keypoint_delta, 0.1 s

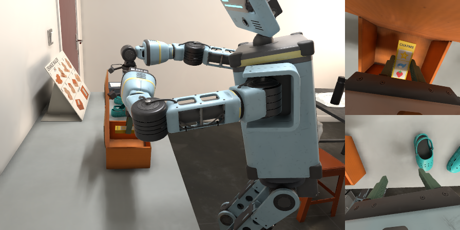R -168 456 1271, 7 100 2, -36 1 93, 84. L -134 483 972, -14 99 -3, -17 1 99, 39. Base. Camera 594, 3 39 92, 100 -8 0

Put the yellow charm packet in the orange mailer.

R500500500500500500500499500 L501543499500501496498501505 B500500500
